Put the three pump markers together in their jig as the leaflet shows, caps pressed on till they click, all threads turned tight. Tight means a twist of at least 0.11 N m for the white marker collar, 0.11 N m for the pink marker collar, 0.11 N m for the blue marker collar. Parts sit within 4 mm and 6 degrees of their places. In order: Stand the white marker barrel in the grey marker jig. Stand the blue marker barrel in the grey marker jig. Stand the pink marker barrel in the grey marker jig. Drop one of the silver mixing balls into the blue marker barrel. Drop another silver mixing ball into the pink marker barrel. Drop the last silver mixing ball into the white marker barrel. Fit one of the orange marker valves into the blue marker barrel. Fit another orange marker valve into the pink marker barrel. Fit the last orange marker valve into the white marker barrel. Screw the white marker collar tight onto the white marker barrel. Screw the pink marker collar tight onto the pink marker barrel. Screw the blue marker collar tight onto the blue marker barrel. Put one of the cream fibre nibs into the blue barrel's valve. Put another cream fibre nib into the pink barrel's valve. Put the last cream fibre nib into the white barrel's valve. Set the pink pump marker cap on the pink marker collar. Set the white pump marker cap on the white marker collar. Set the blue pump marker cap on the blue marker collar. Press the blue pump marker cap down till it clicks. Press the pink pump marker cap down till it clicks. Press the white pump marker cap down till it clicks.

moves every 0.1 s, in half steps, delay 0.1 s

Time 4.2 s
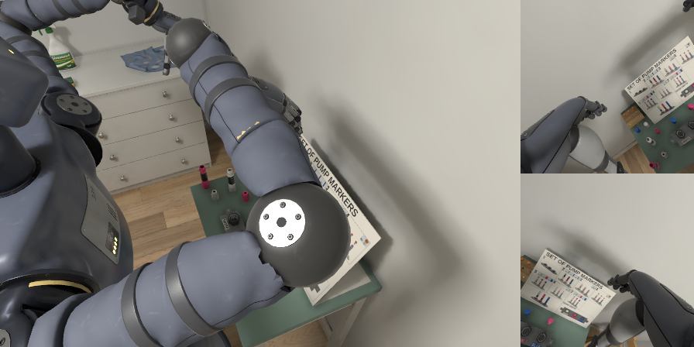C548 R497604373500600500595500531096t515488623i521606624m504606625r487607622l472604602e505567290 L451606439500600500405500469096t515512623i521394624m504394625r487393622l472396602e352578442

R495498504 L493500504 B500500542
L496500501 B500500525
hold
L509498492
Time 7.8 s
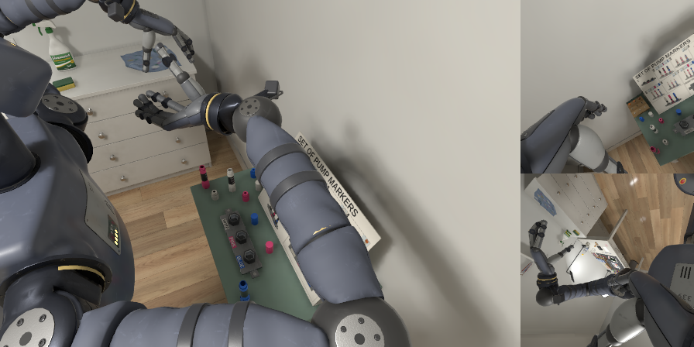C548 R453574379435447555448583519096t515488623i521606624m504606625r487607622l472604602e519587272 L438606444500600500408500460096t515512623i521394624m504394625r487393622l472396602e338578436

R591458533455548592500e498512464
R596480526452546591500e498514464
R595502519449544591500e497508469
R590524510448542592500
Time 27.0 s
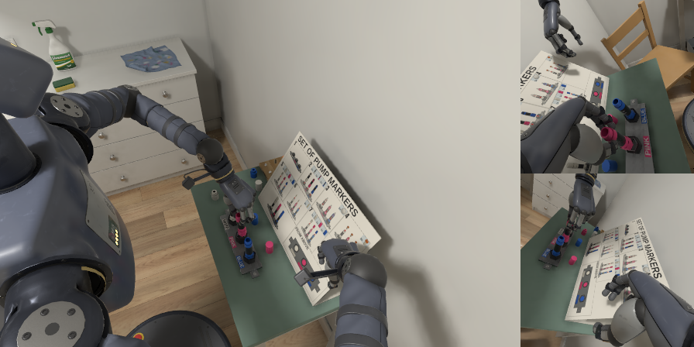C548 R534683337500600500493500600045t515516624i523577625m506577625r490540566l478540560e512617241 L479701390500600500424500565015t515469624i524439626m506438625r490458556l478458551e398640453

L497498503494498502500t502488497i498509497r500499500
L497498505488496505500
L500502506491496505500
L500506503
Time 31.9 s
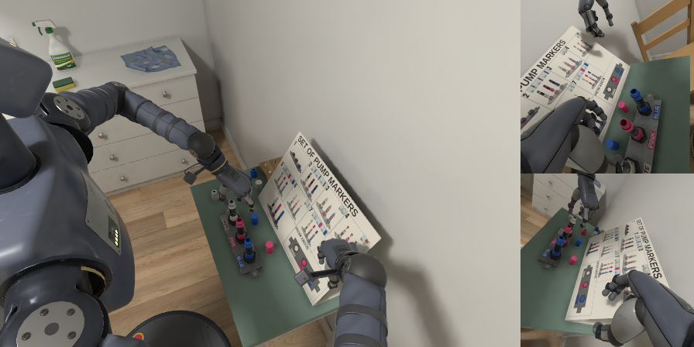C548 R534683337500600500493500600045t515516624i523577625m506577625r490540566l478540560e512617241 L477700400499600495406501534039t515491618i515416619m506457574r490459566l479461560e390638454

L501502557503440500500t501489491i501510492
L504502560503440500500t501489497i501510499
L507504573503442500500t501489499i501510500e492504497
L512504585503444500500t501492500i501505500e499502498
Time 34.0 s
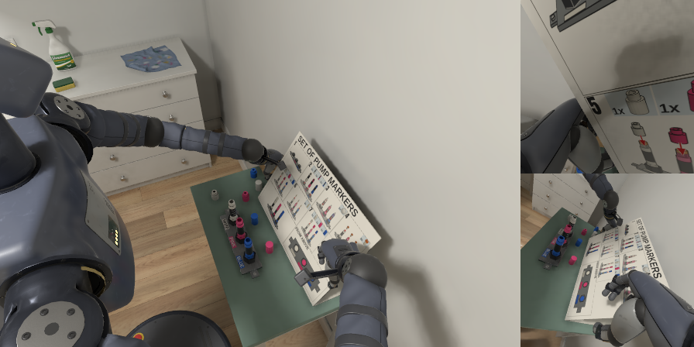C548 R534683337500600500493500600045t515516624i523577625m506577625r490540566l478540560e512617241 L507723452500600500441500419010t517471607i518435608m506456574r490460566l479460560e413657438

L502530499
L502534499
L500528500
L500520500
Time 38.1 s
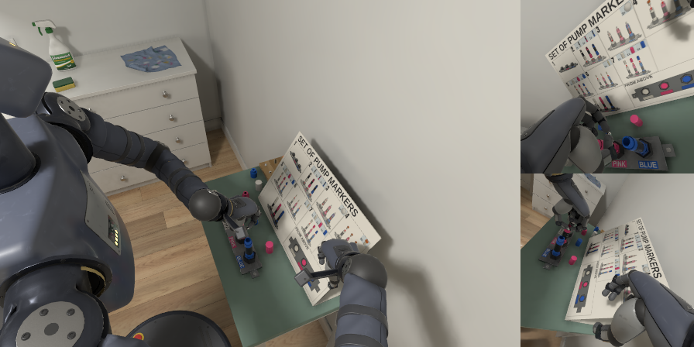C548 R534683337500600500493500600045t515516624i523577625m506577625r490540566l478540560e512617241 L485699377500600500428500431000t518465606i519446608m506455565r490458558l478459553e418669422

L499526493
L500520500
L498510501
hold
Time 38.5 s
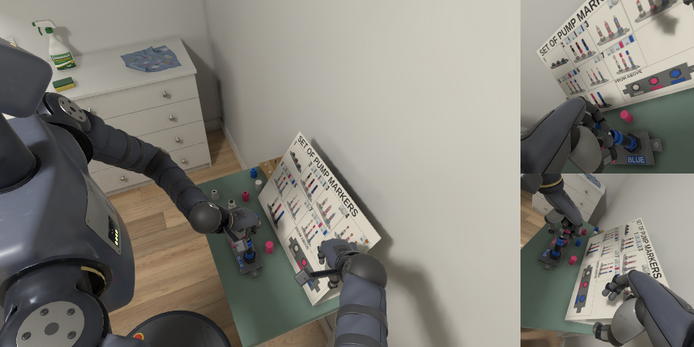C548 R534683337500600500493500600045t515516624i523577625m506577625r490540566l478540560e512617241 L485705374500600500428500431000t518465606i519446608m506455565r490458558l478459553e418671419

L500500500
hold
Lt499498499
L500498500t500499500i500501500
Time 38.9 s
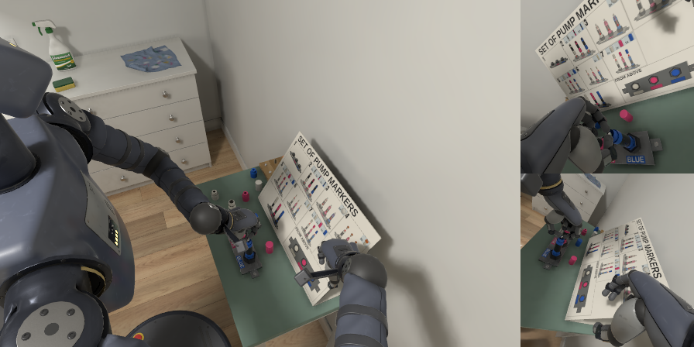C548 R534683337500600500493500600045t515516624i523577625m506577625r490540566l478540560e512617241 L485705374500600500428500431000t518465606i519446608m506455565r490458558l478459553e417671419

Lt500501500i500499500
Lt500502500i500498500
Lt501504500i500496500
Lt500507501i499490500m500501504r500500503l500501502
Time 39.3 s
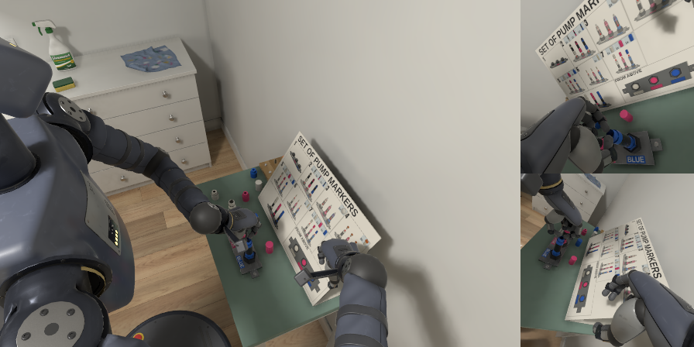C548 R534683337500600500493500600045t515516624i523577625m506577625r490540566l478540560e512617241 L485705374500600500428500431001t518467606i519445608m506455565r490458558l478459553e417671419

Lt500504500m500501507r500500504l500501504
Li499494500m500501507r500501503
L500496500i499498500m500500505r500500502l500500503
L500482506r500500502
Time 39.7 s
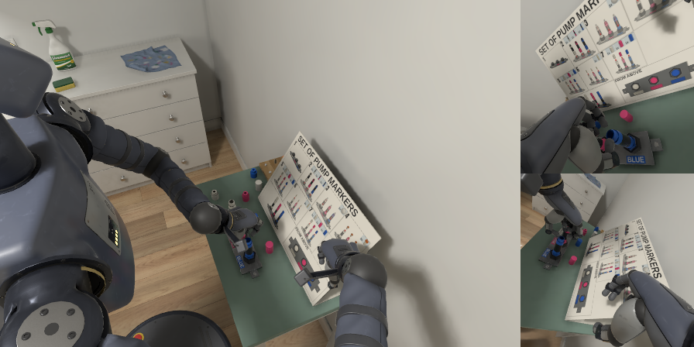C548 R534683337500600500493500600045t515516624i523577625m506577625r490540566l478540560e512617241 L485705374500600500428500431010t518472606i518435608m506457572r490459561l478460556e417671419

L499468514l500500502
L499472545500498500500m500500501r499500502
L498482575500496500500r499500502l501500501
L497488592500494500500r500500502e463468561
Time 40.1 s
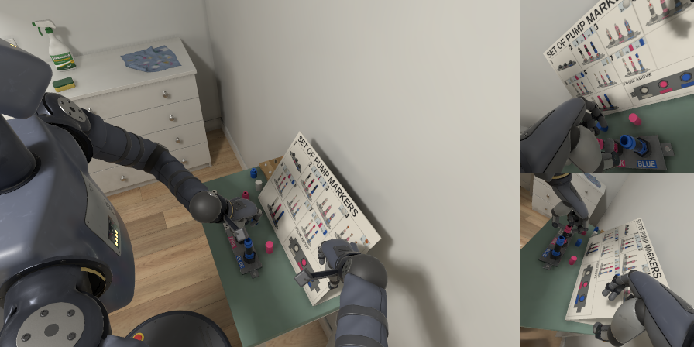C548 R534683337500600500493500600045t515516624i523577625m506577625r490540566l478540560e512617241 L485700381500600500428500430010t518471606i518435608m506457574r490459564l478460558e417669423

L497494598500492500500l501501501e459464559
L500500598500492500500r500501501e456464553
L501504597500494500500r500501501e457464548
L505508595500494500500e460466542
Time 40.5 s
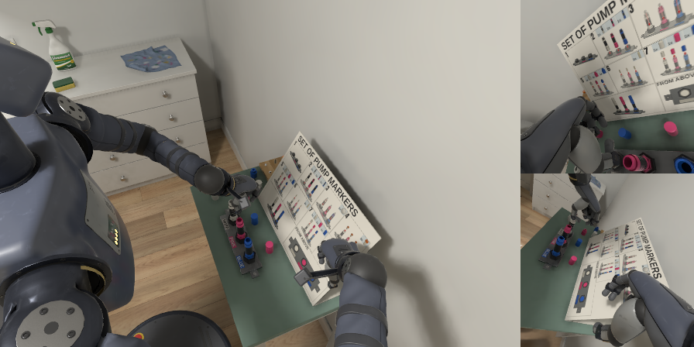C548 R534683337500600500493500600045t515516624i523577625m506577625r490540566l478540560e512617241 L485699402500600500432500427010t518471606i518435608m506457574r490459566l479461560e408662435

L511514596500494500500e466470534
L515518595500494500500e474472528
L518522592500494500500e481476521
L524526590502494499500e492482515
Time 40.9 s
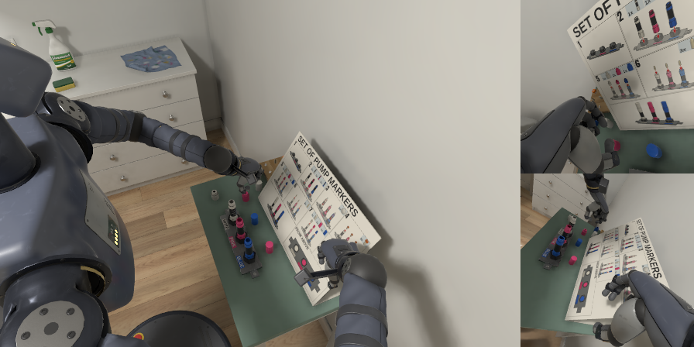C548 R534683337500600500493500600045t515516624i523577625m506577625r490540566l478540560e512617241 L488702423500600500436500424010t518471606i518435608m506457574r490460566l479461560e401655443

L529530586502494499500
L532534586500494500500
L533538582499494498500
L535540581
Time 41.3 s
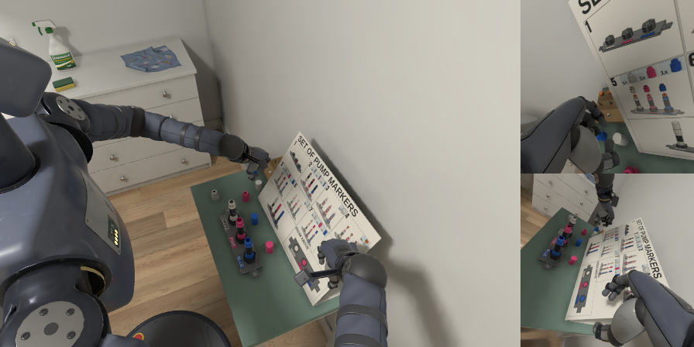C548 R534683337500600500493500600045t515516624i523577625m506577625r490540566l478540560e512617241 L494710442499600500439499421010t518471606i518435608m506457574r490460566l479461560e401652445

L534542576502496499500
L530540566
L526536554
L517532535
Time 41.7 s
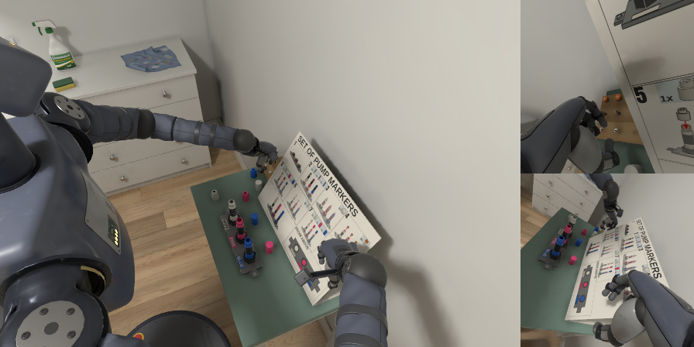C548 R534683337500600500493500600045t515516624i523577625m506577625r490540566l478540560e512617241 L502718458500600499441499419010t518471606i518435608m506457574r490460566l479461560e407653443

L508526519
L504514507
hold
hold
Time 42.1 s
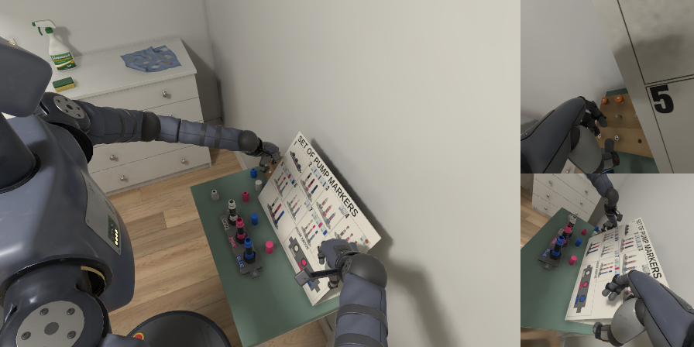C548 R534683337500600500493500600045t515516624i523577625m506577625r490540566l478540560e512617241 L504723462500600500441500419010t518471606i518435608m506457574r490460566l479461560e410654442

hold
hold
L499514498
L499530498
L500534497
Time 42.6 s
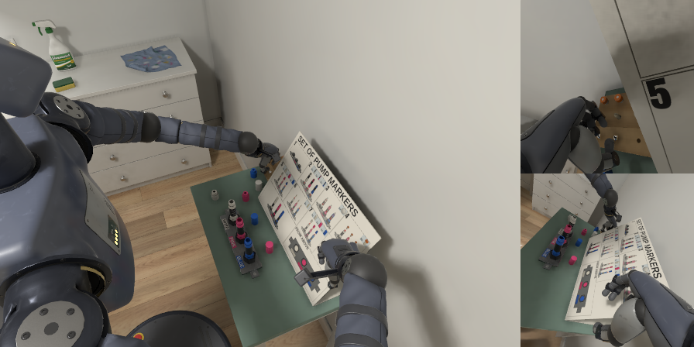C548 R534683337500600500493500600045t515516624i523577625m506577625r490540566l478540560e512617241 L503725462500600500441500419010t518471606i518435608m506457574r490460566l479461560e410655441

L499528498e506504495
L499518498
L500508500
hold
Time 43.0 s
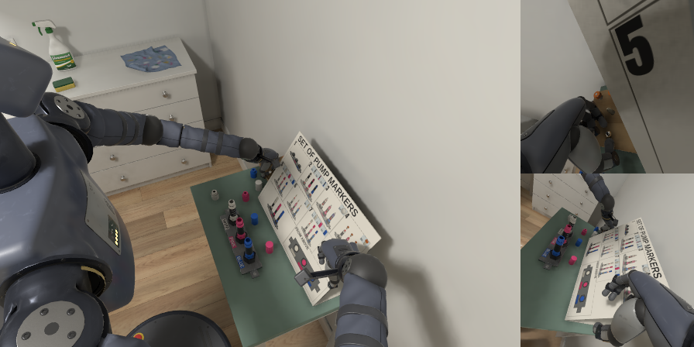C548 R534683337500600500493500600045t515516624i523577625m506577625r490540566l478540560e512617241 L503730462500600500441500419010t518471606i518435608m506457574r490460566l479461560e411656440

hold
L500500500
hold
Lt500496500i501505500
Lt500495500
L500498500i501505500
Li500505500
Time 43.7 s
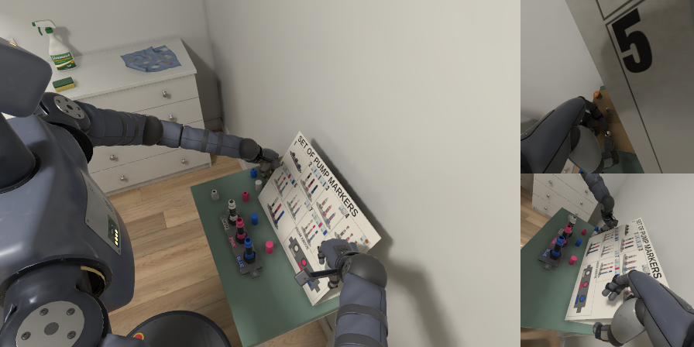C548 R534683337500600500493500600045t515516624i523577625m506577625r490540566l478540560e512617241 L503731462500600500441500419006t518469606i518438608m506457574r490460566l479461560e412656439

L500500500i500505500
Lt499498500i500505500
Lt500497500i501505499
Lt500497500i501505499
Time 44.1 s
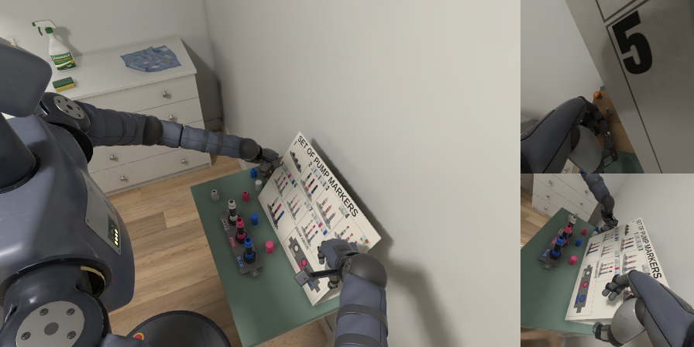C548 R534683337500600500493500600045t515516624i523577625m506577625r490540566l478540560e512617241 L503731462500600500441500419001t518466606i519444608m506457574r490460566l479461560e412656439

Lt500500499i500501499
Lt500498498i500503497m500500498r500500498l500500498
Li501504497m500500497r500500497
Lt501497499m500500497r500500497l501500497
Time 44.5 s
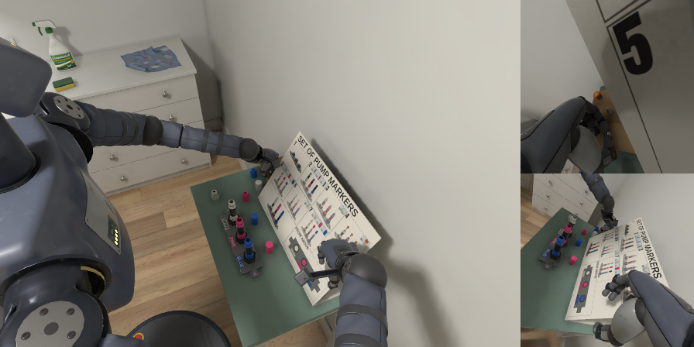C548 R534683337500600500493500600045t515516624i523577625m506577625r490540566l478540560e512617241 L503731462500600500441500419000t517465606i519446608m506457574r490460566l479461559e412656439

L500498500m500500497r500500497
L497480497m500500497r500500497l501499497
L494460490m500500497r500500497
L477450467500496500500t500496498i500504498m500500497r500500497l500500498
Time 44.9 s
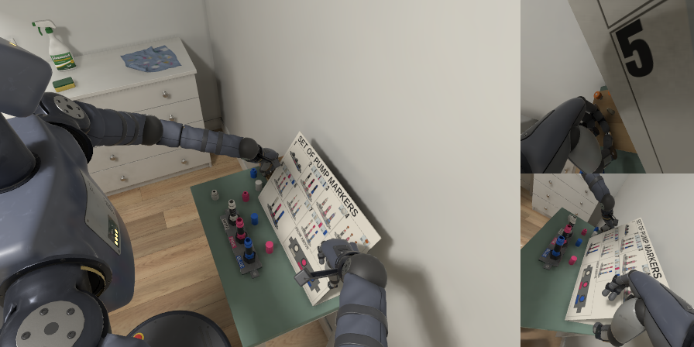C548 R534683337500600500493500600045t515516624i523577625m506577625r490540566l478540560e512617241 L503729461500600500441500419000t518465606i519446608m507456569r490460562l479461556e411656440

L459450440500494500500m500500497r500499498l500500498
L448454424500492500500
L445460418500492500500t500496499m500499498r500499499l500499499e460498508
L447464414498492501500e470500505
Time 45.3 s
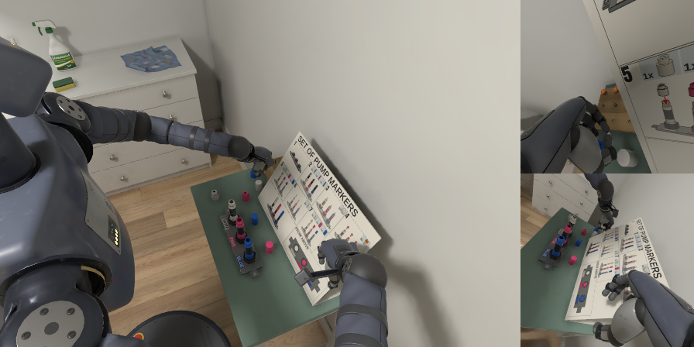C548 R534683337500600500493500600045t515516624i523577625m506577625r490540566l478540560e512617241 L496718450501600500444501417000t518465606i519446608m507456566r490459559l479460553e402655443

L451464413500492503500r499499499l500499499e479506497
L459464409500492503500e492514488
L465466404500492500500e503520482
L474466402500492500500
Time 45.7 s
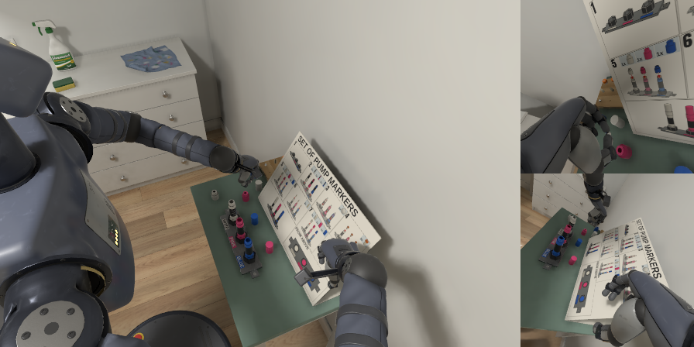C548 R534683337500600500493500600045t515516624i523577625m506577625r490540566l478540560e512617241 L485710431500600500449500414000t518465606i519446608m507455565r490458558l478459552e397656442

L481466401498494501500
L487466398498494501500
L491470400498494501500
L494482416501496502500
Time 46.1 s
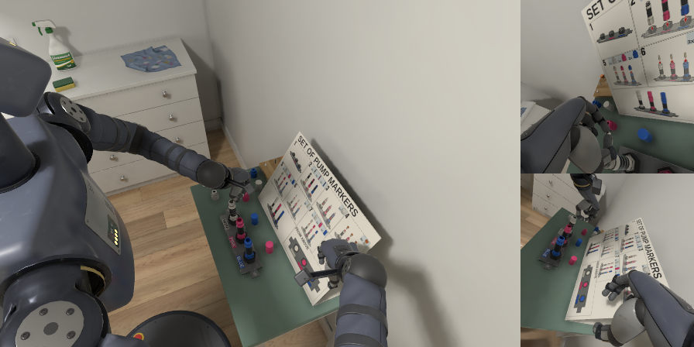C548 R534683337500600500493500600045t515516624i523577625m506577625r490540566l478540560e512617241 L480702409501600500454500411000t518465606i519446608m507455565r490458558l478459552e403663435

L498494430500498500500e524540442
L498504446e488564410
L494518466e472556416
L493526482501498502500e479526457
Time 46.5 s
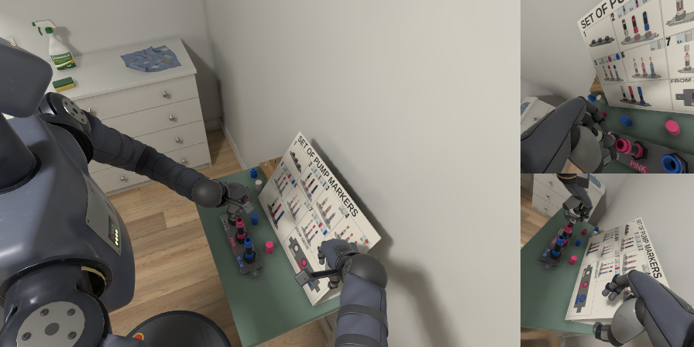C548 R534683337500600500493500600045t515516624i523577625m506577625r490540566l478540560e512617241 L479700394501600500455500411000t518465606i519446608m507455565r490458558l478459552e407674420

L499524493
L502518499
hold
hold
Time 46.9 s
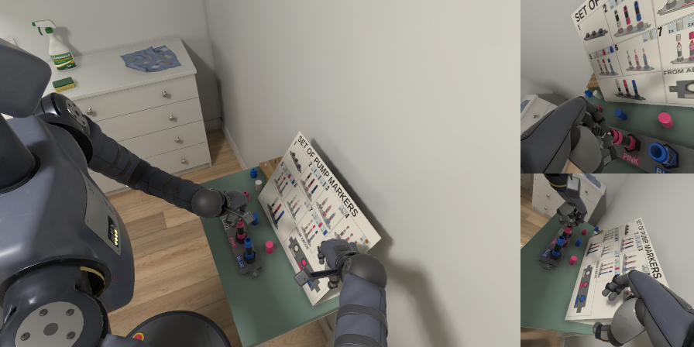C548 R534683337500600500493500600045t515516624i523577625m506577625r490540566l478540560e512617241 L478705391500600500456500410000t518465606i519446608m507455565r490458558l478459552e404677414

L498500501
hold
L500500500t500498499i500503499
L500498500t500499500i500501500
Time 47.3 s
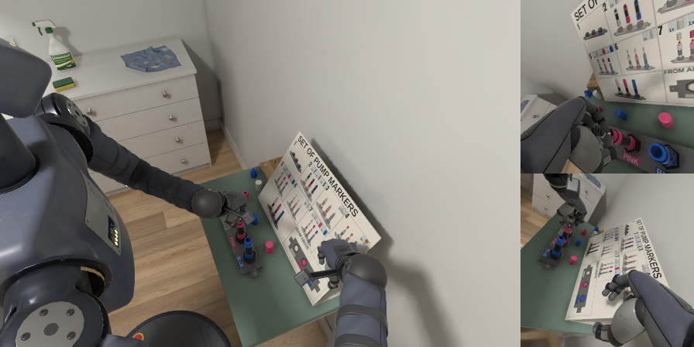C548 R534683337500600500493500600045t515516624i523577625m506577625r490540566l478540560e512617241 L478705391500600500456500410000t518465606i519446608m507455565r490458558l478459552e403677415

Lt500501500i500499500
L500498500t500503500i500497499
Lt500504500i499496499
Lt500507501i499490500m500501504r500501503l500501502
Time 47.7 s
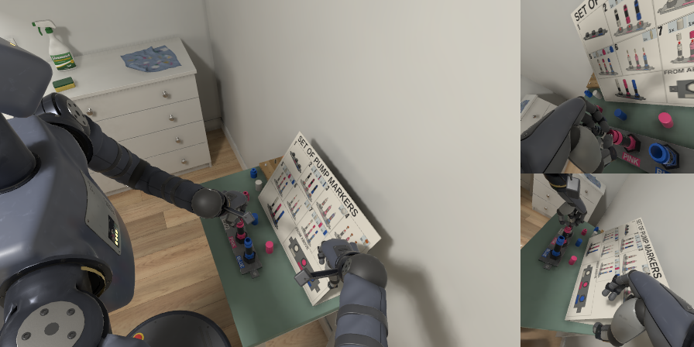C548 R534683337500600500493500600045t515516624i523577625m506577625r490540566l478540560e512617241 L478705391500600500456500410001t518466606i519445608m507455565r490458558l478459552e403677414

Lt500504500i499492500m500501506r500501504
Lm500501507l500501505
L501494502m500500505r500500502
L502478506m500500503r500500502l501501504
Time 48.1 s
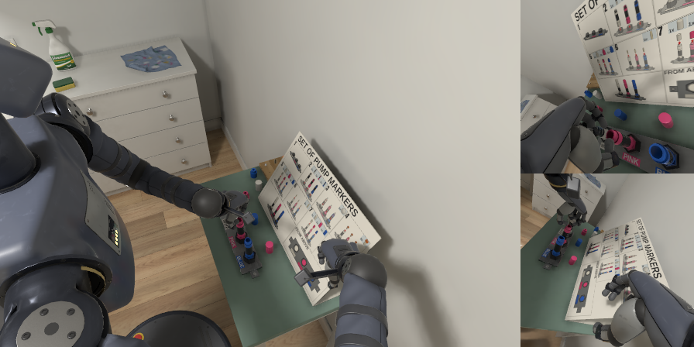C548 R534683337500600500493500600045t515516624i523577625m506577625r490540566l478540560e512617241 L478705391500600500456500410010t518471606i518435608m507457571r490459561l478460555e403677414

L505472522500502500500r500500502
L513486555500504500500m500500501r500500502
L519504581500506500500r500500502l500500501
L523514591500506500500r500500502
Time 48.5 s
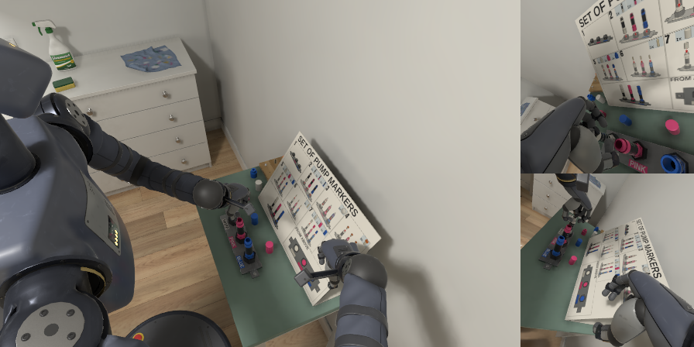C548 R534683337500600500493500600045t515516624i523577625m506577625r490540566l478540560e512617241 L480701397500600500455500411010t518471606i517435608m507457573r490459564l479461559e404675418

L524520593500508500500e479470549
L524522593500508500500e481468548
L524522593499508498500e483470541
L523522591499506498500e485474534
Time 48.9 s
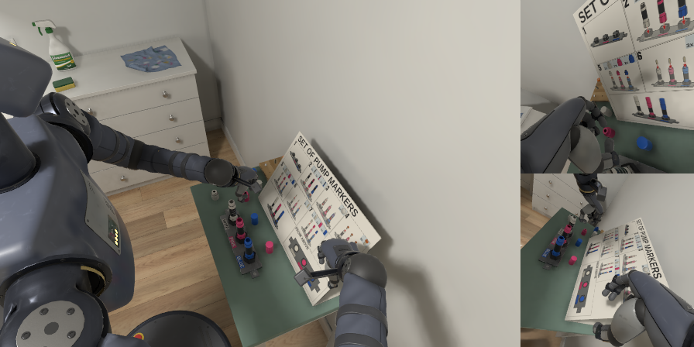C548 R534683337500600500493500600045t515516624i523577625m506577625r490540566l478540560e512617241 L485705417499600500450500413010t518471606i517435608m507457574r490459566l478461559e400669429

L523522591502506499500e492476531
L523522591502506499500
L523524591500506500500
L523524591500506500500
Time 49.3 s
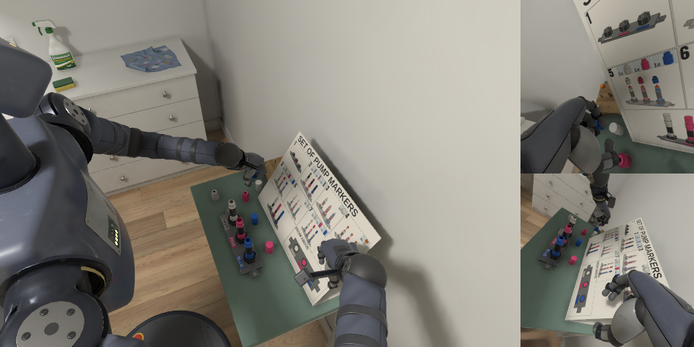C548 R534683337500600500493500600045t515516624i523577625m506577625r490540566l478540560e512617241 L491710437500600500446500416010t518471606i517435608m507457574r490459566l478461559e398664435

L523524591502506499500
L523524591502506499500
L520526585
L518526574500502497500
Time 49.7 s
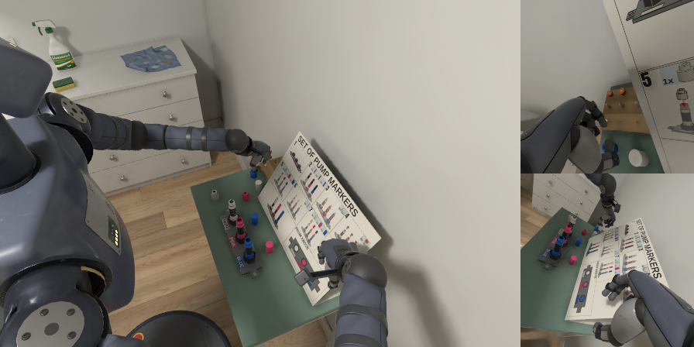C548 R534683337500600500493500600045t515516624i523577625m506577625r490540566l478540560e512617241 L496716458499600500442500419010t518471606i517435608m507457574r490459566l478461559e401660439

L514526556
L510524536
L506520519
L502510506501500502500
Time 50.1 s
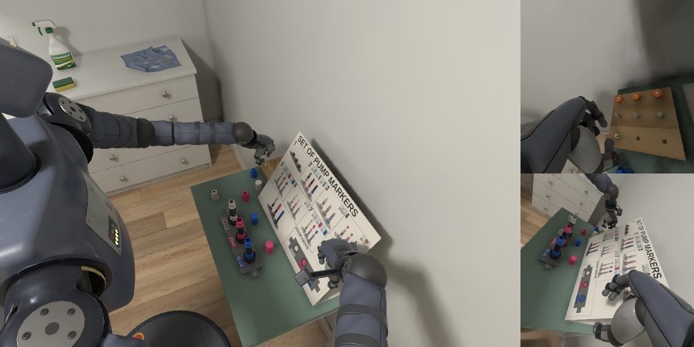C548 R534683337500600500493500600045t515516624i523577625m506577625r490540566l478540560e512617241 L499722471500600500441500419010t518471606i517435608m507457574r490459566l478461559e405659439

hold
L500500500
hold
L499506498
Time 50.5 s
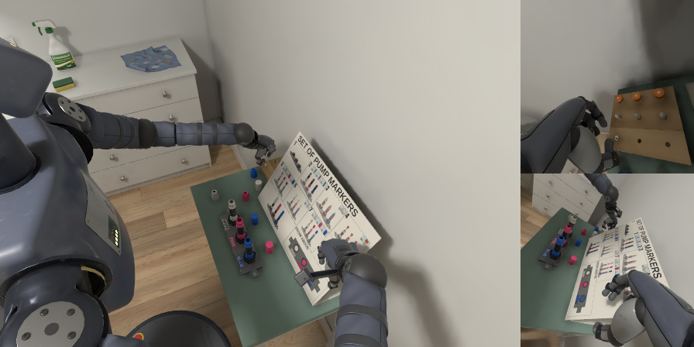C548 R534683337500600500493500600045t515516624i523577625m506577625r490540566l478540560e512617241 L500723472500600500441500419010t518471606i517435608m507457574r490459566l478461559e407659438

L499520498
L499530498
L499532498e508504493
L500528500e507502496
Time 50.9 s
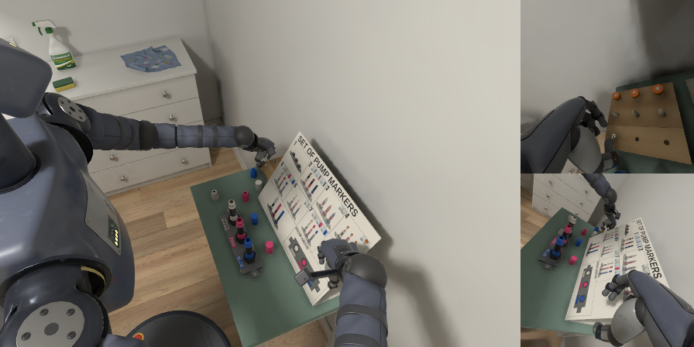C548 R534683337500600500493500600045t515516624i523577625m506577625r490540566l478540560e512617241 L500727472500600500441500419010t518471606i517435608m507457574r490459566l478461559e407660437

L501516502
L500506500
hold
hold
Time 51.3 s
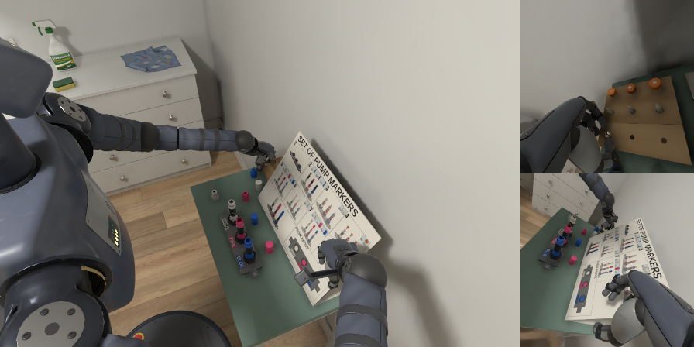C548 R534683337500600500493500600045t515516624i523577625m506577625r490540566l478540560e512617241 L500731472500600500441500419010t518471606i517435608m507457574r490459566l478461559e408661437

Lt500498500i500503500
L500498500t500495500i501505500
Li501505500
L500500500i501505500
Lt500498500i500505500
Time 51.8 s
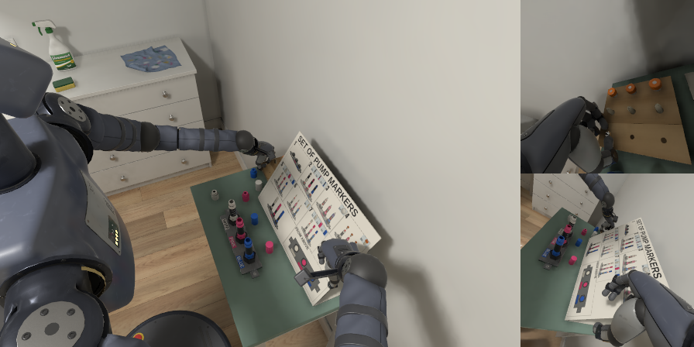C548 R534683337500600500493500600045t515516624i523577625m506577625r490540566l478540560e512617241 L500731472500600500441500419003t518467606i518440608m507457574r490459566l478461559e408661437

Li500505500
Lt500498500i500505500
Lt500497500i501505500
Lt500501499i500501499
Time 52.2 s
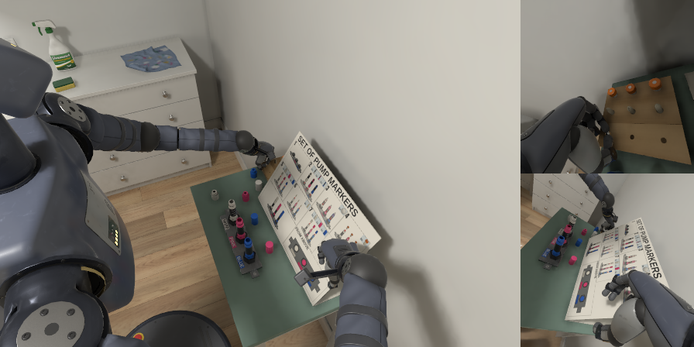C548 R534683337500600500493500600045t515516624i523577625m506577625r490540566l478540560e512617241 L500731472500600500441500419000t518465607i519445608m507457574r490459566l478461559e408661436

Lt500498498i500502497m500500499r500500499l501500499
Li501503497m500500497r500500497l501500497
L500498500t501497499
L499480498i501504499m500500497r500500497l501500497
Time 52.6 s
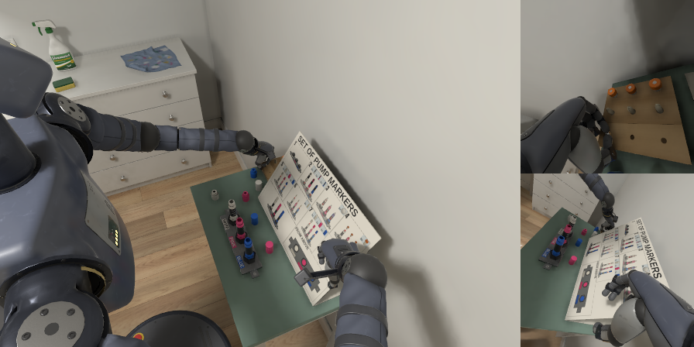C548 R534683337500600500493500600045t515516624i523577625m506577625r490540566l478540560e512617241 L500731472500600500441500419000t517465606i519445607m507457572r490459564l479461558e408661437

L499456498t500497499m500500497r500500497l501499497
L497428497t500496499m500500497
L496406493500502500500i500504498m500500497r500500497l500499498
L491398484500518500500
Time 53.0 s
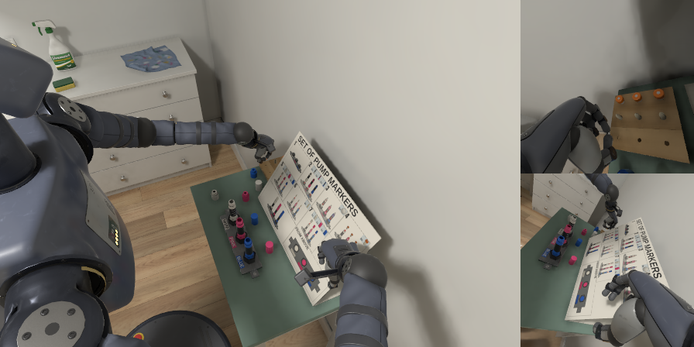C548 R534683337500600500493500600045t515516624i523577625m506577625r490540566l478540560e512617241 L499719471500600500441500419000t518465606i519446608m507457568r490460560l479460554e406659439

L488400471499534498500m500500497r500499498l500499498
L481410456500548500500e449448541
L474422438498556501500
L466444421498560501500m500499499r500499499
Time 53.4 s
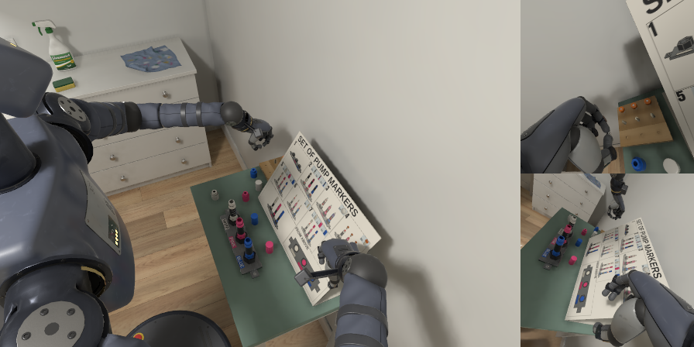C548 R534683337500600500493500600045t515516624i523577625m506577625r490540566l478540560e512617241 L496698463500600501421501439000t518465606i519446608m507457565r490459558l479459552e397650447

L462466409498562501500
L459482403497562500500
L458494402497562500500
L459506400498564501500
